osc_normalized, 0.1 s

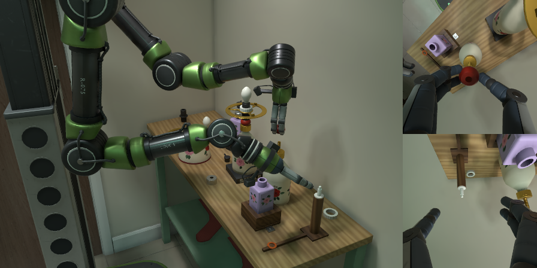R 530 -306 226, 75 21 -62, -26 97 1, 108, tips 0 -63 146, 12 62 147, -12 62 147. L 582 -112 270, -2 -2 -100, 55 83 -3, 27, tips 0 22 145, 12 -21 146, -12 -22 146. Base. Camera 90 -1108 792, 21 87 -44, 97 -25 -3

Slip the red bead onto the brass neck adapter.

[0.000, 0.000, 0.000, 0.000, 0.000, 0.000, -0.71, 0.000, 0.000, 0.000, 0.000, 0.000, 0.000, 0.000, 0.000, 0.000, 0.000, 0.000, 0.000, 0.000, 0.000, 0.000, 0.81, 0.000, 0.000, 0.000, 0.000, 0.000, 0.000, 0.000, 0.000, 0.000, 0.000, 0.000, 0.000]
